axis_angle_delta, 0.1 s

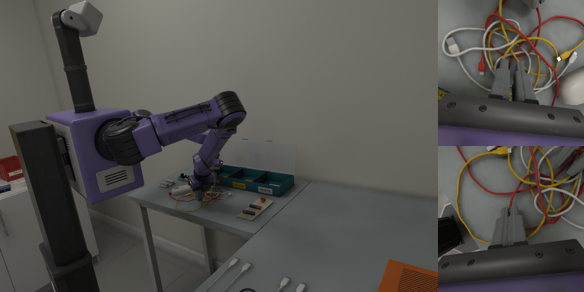R 421 -8 35, 8 44 -89, 99 -17 0, 2. L 524 41 35, -39 -24 -89, -53 85 0, 11. Base. Camera -226 -1012 573, 59 76 -26, 76 -64 -12

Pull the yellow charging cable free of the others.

right position: 0.0 0.0 0.0; gripper: 0.0
left position: -0.1 -0.1 -1.4; rotation: 0.01 -0.94 -0.33 0.1
base: 0.0 0.0 0.0
